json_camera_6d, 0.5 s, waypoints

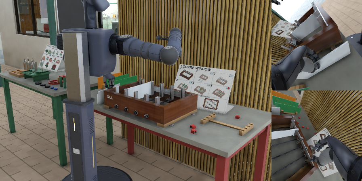R 239 -178 1841, 1 96 28, 16 -28 95, 20, tips 16 29 124, 24 64 126, 6 65 125, -10 40 66, -21 39 59. L -206 -15 2148, 1 96 29, -85 -14 51, 4, tips 12 -36 125, 23 -55 125, 6 -55 125, -10 -43 56, -22 -42 51. Base. Camera 683, -1 -96 -28
{"right": {"position": [0.239, -0.178, 1.841], "rotation": [-0.987, -0.035, 0.155, 0.159, -0.278, 0.947], "gripper": 0.020, "thumb": [0.016, 0.029, 0.124], "index": [0.024, 0.064, 0.126], "middle": [0.006, 0.065, 0.125], "ring": [-0.010, 0.040, 0.066], "little": [-0.021, 0.039, 0.059]}, "left": {"position": [-0.206, -0.015, 2.148], "rotation": [-0.532, 0.249, -0.809, -0.847, -0.141, 0.513], "gripper": 0.004, "thumb": [0.012, -0.036, 0.125], "index": [0.023, -0.055, 0.125], "middle": [0.006, -0.055, 0.125], "ring": [-0.010, -0.043, 0.056], "little": [-0.022, -0.042, 0.051]}, "base": [0.000, 0.000, 0.000]}

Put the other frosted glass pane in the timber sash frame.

{"right": {"position": [0.239, -0.178, 1.841], "rotation": [-0.987, -0.035, 0.155, 0.159, -0.278, 0.947], "gripper": 0.020, "thumb": [0.016, 0.029, 0.124], "index": [0.024, 0.065, 0.125], "middle": [0.006, 0.065, 0.125], "ring": [-0.010, 0.040, 0.066], "little": [-0.021, 0.039, 0.059]}, "left": {"position": [-0.203, -0.015, 2.152], "rotation": [-0.533, 0.250, -0.809, -0.846, -0.142, 0.513], "gripper": 0.013, "thumb": [0.014, -0.032, 0.124], "index": [0.023, -0.061, 0.125], "middle": [0.006, -0.061, 0.125], "ring": [-0.010, -0.041, 0.064], "little": [-0.021, -0.039, 0.058]}, "base": [0.000, 0.000, 0.000]}
